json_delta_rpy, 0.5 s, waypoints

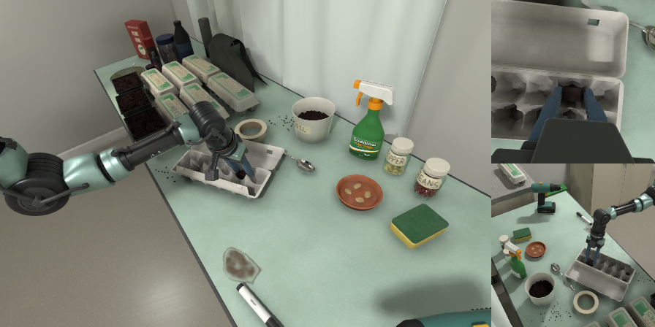R 362 323 45, 9 33 -94, 96 -27 0, 32. Camera 542 -153 560, -24 68 -70, 97 20 -14

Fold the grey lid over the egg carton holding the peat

{"arm": {"position": {"x": 2.0, "y": 9.2, "z": 51.7}, "rotation": {"roll": 1.5, "pitch": 1.3, "yaw": -14.9}}}
